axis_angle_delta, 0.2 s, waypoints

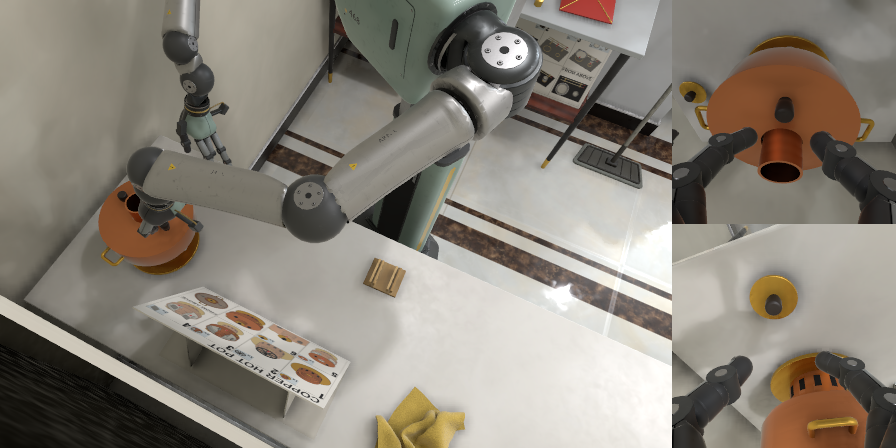R 465 -265 123, 28 10 -95, -31 95 1, 49, tips 0 -34 145, 23 102 130, 0 33 146, -23 103 129. L 613 -65 241, 9 -30 -95, 92 38 -3, 41, tips 0 30 145, 23 -102 129, 0 -29 147, -23 -100 131. Base. Camera 595 543 1210, -27 -36 -89, -84 55 3

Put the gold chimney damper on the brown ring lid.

right position: -1.9 -0.4 -3.2; rotation: -0.03 -0.05 -1.00 7.0; gripper: 5.0; thumb: 0.0 -0.1 0.0; index: 0.0 -0.1 0.0; middle: 0.0 0.0 0.0; ring: 0.0 0.1 0.0
left position: 0.0 0.0 0.0; gripper: 4.2; thumb: 0.0 0.0 0.0; index: 0.0 0.0 0.0; middle: 0.0 -0.1 0.0; ring: 0.0 -0.3 -0.3
base: 0.0 0.0 0.0
